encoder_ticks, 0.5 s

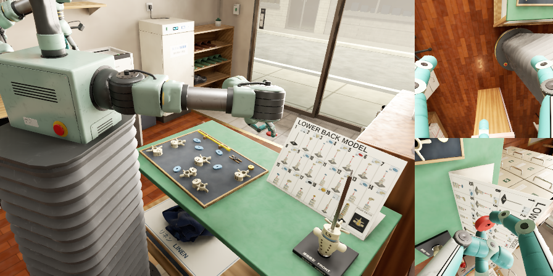R joints 94 80 -106 117 80 -107 140, 435 -566 245, 28 -57 -77, 34 -69 64, 29, tips 0 28 102, 20 6 149, -18 5 148. L joints 113 61 -75 122 -119 146 -79, 344 294 454, 0 0 -100, 0 -100 0, 142, tips 0 82 147, 71 -41 147, -71 -41 147. Torso joints 443. Base. Camera -592 -663 778, 82 28 -49, 34 -94 3
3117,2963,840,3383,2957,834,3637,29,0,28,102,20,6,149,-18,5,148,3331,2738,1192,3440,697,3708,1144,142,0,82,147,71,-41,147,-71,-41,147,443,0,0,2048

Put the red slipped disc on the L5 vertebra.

3225,3103,958,3289,3169,576,3650,14,0,28,102,9,4,145,-6,3,144,3331,2738,1192,3440,696,3708,1144,142,0,82,147,71,-41,147,-71,-41,147,443,0,0,2048
